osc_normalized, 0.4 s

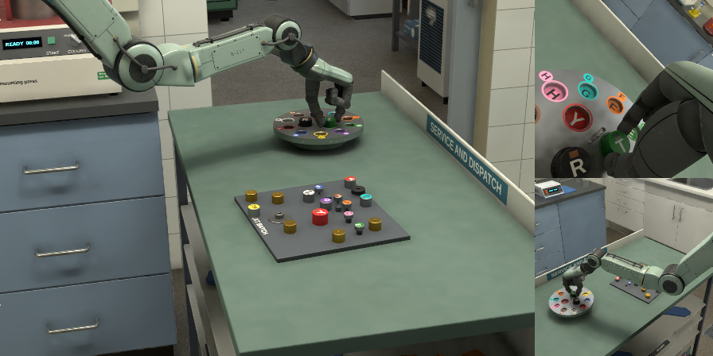R 760 184 948, 5 1 -100, 98 20 5, 13, tips 20 34 148, 21 78 150, 8 54 76, -14 52 67. Base. Camera 75 -1654 1640, 25 88 -39, 96 -29 -3

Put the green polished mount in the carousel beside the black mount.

[0.000, 0.000, 0.000, 0.000, 0.000, 0.000, 0.76, -0.007, -0.083, 0.019, -0.009, 0.074, 0.018, 0.000, 0.000, 0.000, 0.000, 0.000, 0.000, 0.000, 0.000, 0.000]
